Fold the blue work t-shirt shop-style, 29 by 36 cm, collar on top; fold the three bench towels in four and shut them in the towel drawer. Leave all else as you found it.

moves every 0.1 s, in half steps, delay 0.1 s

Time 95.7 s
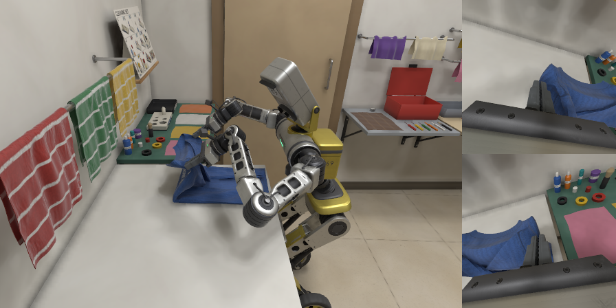C528 R462642551420559495497505600003e504632623 L462642484419559501497495600002e524639420

L508502499
R503500500
hold
hold
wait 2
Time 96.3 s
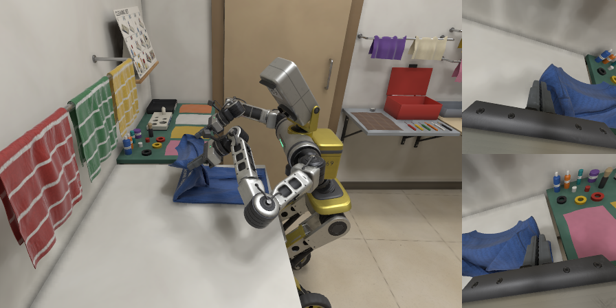C528 R463642551419559495497505600003e504632623 L463643484419559500497495600002e524639420

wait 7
B492500500
B477500500
B461500500
B452500500
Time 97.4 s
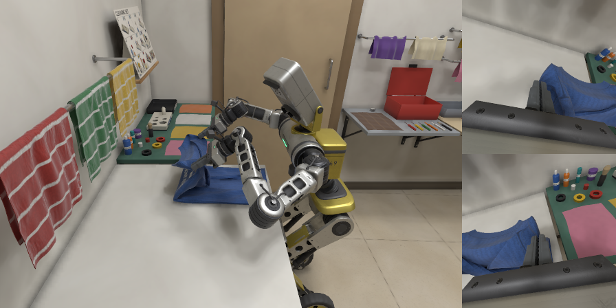C528 R469643551419559495497505600003e508632623 L469643484419559500497495600002e529639420

B450500500
B455500500
B466500500
B483500500
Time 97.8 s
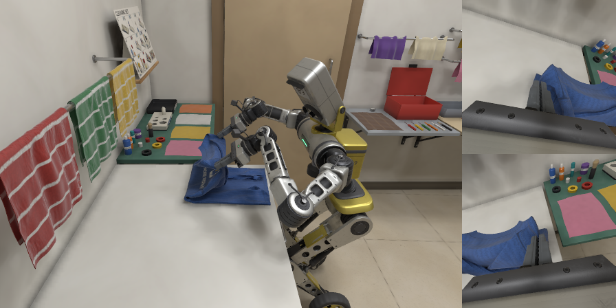C528 R491642553419558495497505600003e532632624 L492642486419559500497495600002e553639421

L497502500500500500500
hold
hold
hold
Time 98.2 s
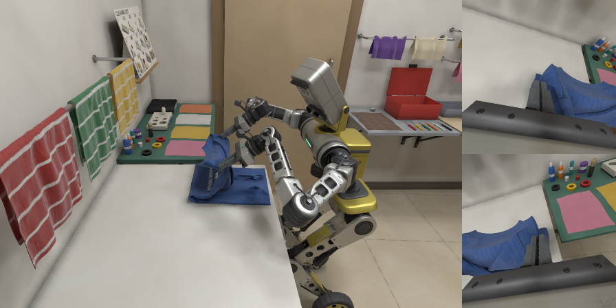C528 R492643553419559495497505600003e533632624 L492643486419559500497495600002e554639421

hold
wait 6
R491504499 L491504499
R481508499500500497500 L482508497500500497500
R474516499 L475516497
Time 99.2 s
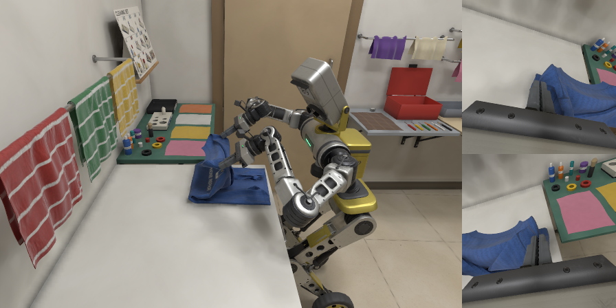C528 R491643553419558495497505600003e533632624 L491643486419559500497495600002e553639422

R474520499500500497500 L472520498500500497500
R480522498500500497500 L477522498500500497500
R487524498500500497500 L487524498500500497500
R498530499 L498528499501500498500
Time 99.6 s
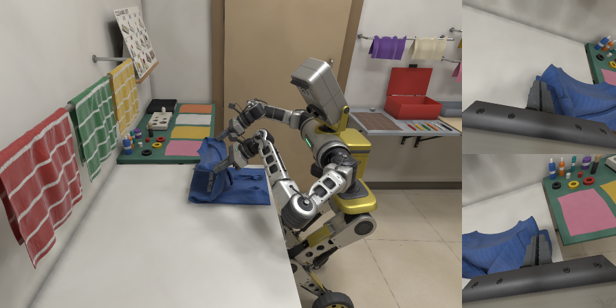C528 R486647552421561494497505600003e532634624 L486647485421561500497495600002e552641422

R504532501 L504532498
R509534501 L508534499
R512534501 L510534500
R512532501501500498500 L510532500
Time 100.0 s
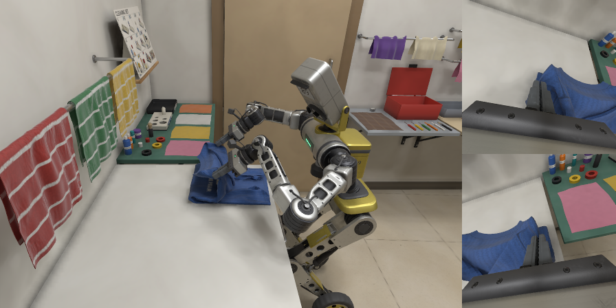C528 R486653552421561494497505600003e533638625 L486654485421561501497495600002e554645421

R512530501 L513532499
R516530502 L516530499
R520530499 L517528500
R522526501e503508507 L522526501
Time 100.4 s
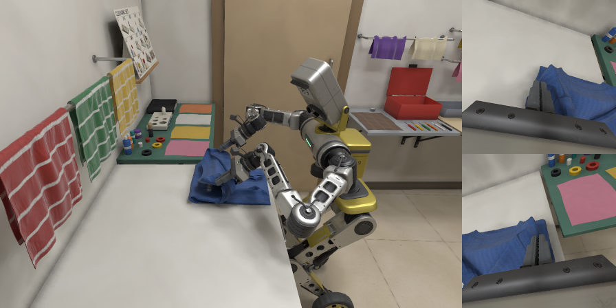C528 R489660552421562494497505600003e533642626 L489660485421561501497495600002e557648420

R524526500e504506505 L522524501e511504491
R520518499 L520520499
R514514500 L514514500
R508508499 L508510499
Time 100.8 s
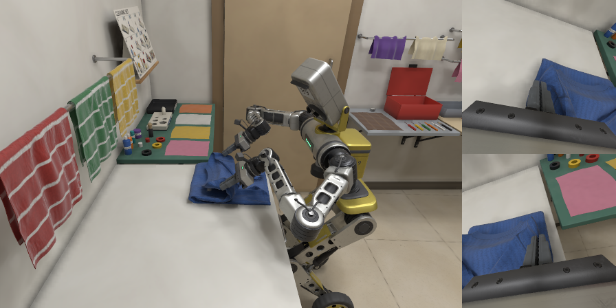C528 R494666552421561494497505600003e534644626 L494665485421561501497495600002e559649418

L503502500
R500500500
hold
hold
hold
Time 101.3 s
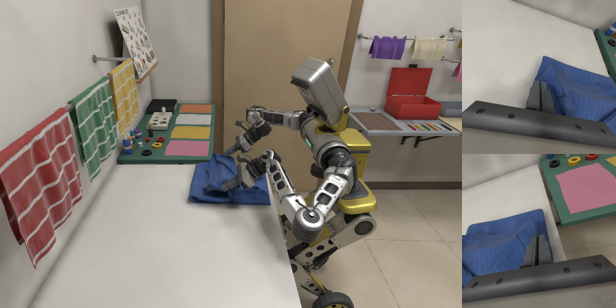C528 R495667552421562495497505600003e534644626 L495667485421561501497495600002e560650418

R499500502
hold
R499500502
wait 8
B498500500
B488500500
B473500500
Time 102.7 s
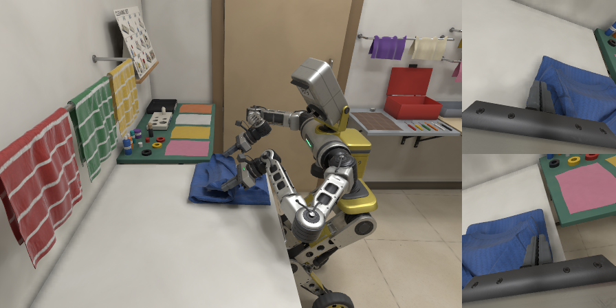C528 R495667552422562495497505600003e534644626 L495667485421561501497495600002e560650418

B462500500
B461500500
B472500500
hold
